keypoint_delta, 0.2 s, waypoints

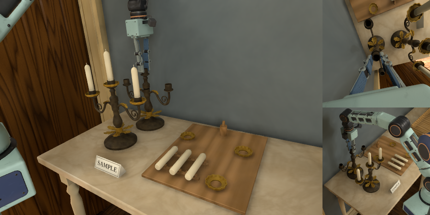R -84 159 882, 0 100 0, -58 0 -82, 27. Camera 428, -3 37 93, 100 8 0

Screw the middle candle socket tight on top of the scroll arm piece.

R500500499492500472511500529
